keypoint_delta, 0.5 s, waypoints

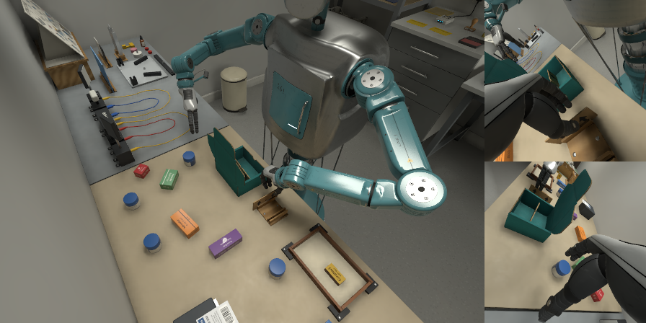R -195 694 846, 0 100 0, 15 0 -99, 96, tips 15 -12 123, 21 106 124, 4 106 125. L 108 759 551, 0 100 0, 56 0 -83, 26, tips 15 -26 124, 21 -67 125, 4 -68 126. Base. Camera 835, 0 74 67, 100 0 0

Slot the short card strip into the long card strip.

R500500499504500476497500525i494500500m502437455 L500500500498500504503500496t500499500i500500500m500500500 B500500500
